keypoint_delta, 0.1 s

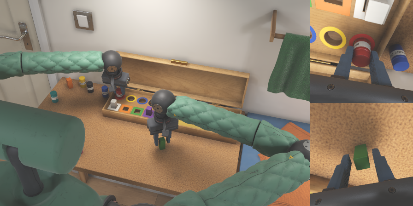R 29 1040 934, -1 100 0, -95 -1 -31, 38. L -161 1022 1222, 7 97 25, -96 0 29, 29. Base. Camera 1882, 0 67 74, 100 0 0

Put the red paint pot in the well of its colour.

R500500500 L500504500505501499496501501 B500500500
